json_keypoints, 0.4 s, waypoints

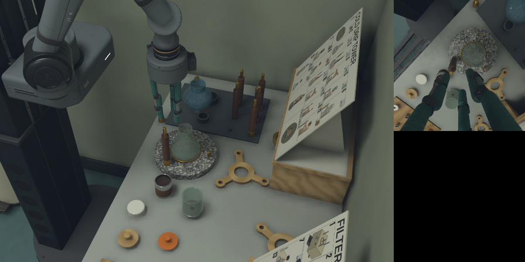R 382 7 991, 0 0 -100, 0 100 0, 38. Camera 726 -842 1852, -21 67 -72, 95 30 0
{"arm": {"points": [382.3, 6.4, 1110.8, 382.4, -22.1, 990.7, 382.5, 35.6, 990.8]}}

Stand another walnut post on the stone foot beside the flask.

{"arm": {"points": [498.3, 120.4, 1130.1, 498.4, 91.6, 1010.1, 498.4, 149.3, 1010.1]}}
